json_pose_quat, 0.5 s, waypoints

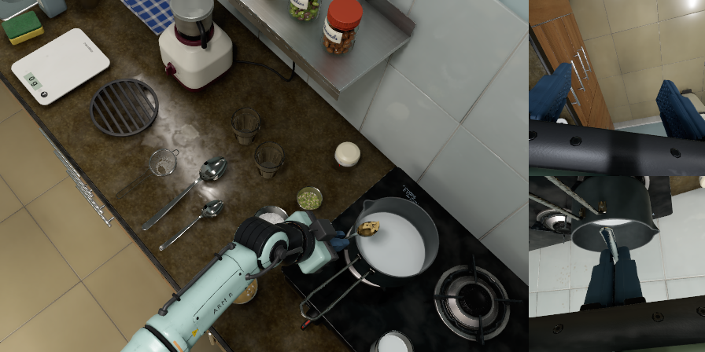R 265 -534 321, 30 -64 -71, 87 48 -7, 6. L 244 192 359, 0 0 -100, -36 93 0, 94. Camera -56 -373 1250, 43 -2 -90, 6 -100 5
{"right": {"position": [0.265, -0.534, 0.321], "rotation": [0.309, 0.457, 0.804, -0.221], "gripper": 0.006}, "left": {"position": [0.244, 0.192, 0.359], "rotation": [0.001, -0.181, 0.984, 0.000], "gripper": 0.094}}

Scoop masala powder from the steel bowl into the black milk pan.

{"right": {"position": [0.260, -0.625, 0.325], "rotation": [0.199, 0.082, 0.900, -0.380], "gripper": 0.000}}
